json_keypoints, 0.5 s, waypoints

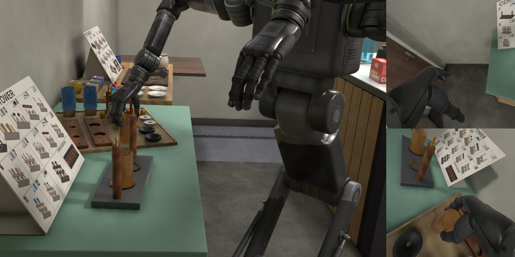R 277 -480 82, 0 0 -100, 100 3 0, 53, tips 15 11 125, 24 78 125, 6 78 126, -10 40 66, -22 39 59. L 511 199 345, 0 0 -100, -100 0 0, 96, tips 15 12 123, 21 -106 124, 4 -106 125, -13 -107 122, -28 -104 102. Base. Camera 1140 632 528, -70 -65 -31, -69 72 4
{"right": {"points": [276.7, -480.4, 202.1, 240.3, -481.4, 82.1, 312.9, -479.2, 82.0], "thumb": [15.4, 10.8, 124.7], "index": [24.1, 78.5, 125.5], "middle": [6.3, 78.3, 125.6], "ring": [-9.8, 40.0, 65.9], "little": [-21.7, 39.2, 59.1]}, "left": {"points": [510.5, 198.8, 464.6, 452.6, 198.8, 344.6, 568.6, 198.9, 344.7], "thumb": [15.1, 12.0, 123.1], "index": [21.1, -105.7, 124.2], "middle": [4.0, -106.2, 125.3], "ring": [-12.5, -106.9, 121.5], "little": [-28.1, -104.4, 102.2]}, "base": [0.0, 0.0, 0.000]}

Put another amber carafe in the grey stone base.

{"right": {"points": [276.8, -480.7, 204.2, 249.6, -481.4, 84.2, 303.8, -479.8, 84.1], "thumb": [16.7, 34.8, 120.4], "index": [22.7, 65.9, 123.4], "middle": [6.4, 66.4, 122.3], "ring": [-9.8, 40.4, 61.8], "little": [-20.5, 40.2, 55.7]}, "left": {"points": [510.4, 198.8, 464.7, 452.5, 198.7, 344.7, 568.5, 198.8, 344.7]}}
